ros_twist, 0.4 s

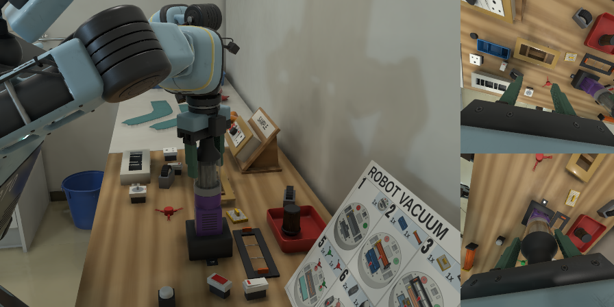R 469 72 982, 1 0 -100, 69 73 1, 68. L 470 347 1046, 0 -1 -100, 19 -98 0, 58. Base. Camera 464 -790 1351, 6 93 -37, 100 -6 0

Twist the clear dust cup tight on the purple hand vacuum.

right_twist: {linear: {x: 0.001, y: 0.000, z: 0.001}, angular: {x: -0.02, y: 0.00, z: 1.77}}
right_gripper: {position: 0.068}
left_twist: {linear: {x: 0.000, y: 0.000, z: 0.000}, angular: {x: 0.00, y: 0.00, z: 0.00}}
left_gripper: {position: 0.058}
cmd_vel: {linear: {x: 0.000, y: 0.000}, angular: {z: 0.000}}
